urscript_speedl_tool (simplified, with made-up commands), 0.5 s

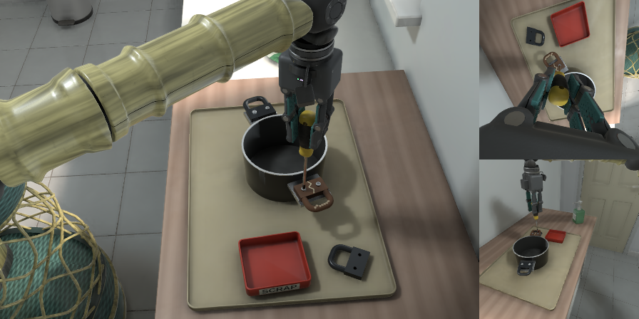R 80 602 625, 1 100 -1, -89 2 46, 27. Camera 836, -4 73 68, 100 5 0

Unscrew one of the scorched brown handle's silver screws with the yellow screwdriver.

speedl(in_tool([0.000, 0.003, 0.000, 0.00, 0.00, -0.72]), a=5)
rq_move(215)
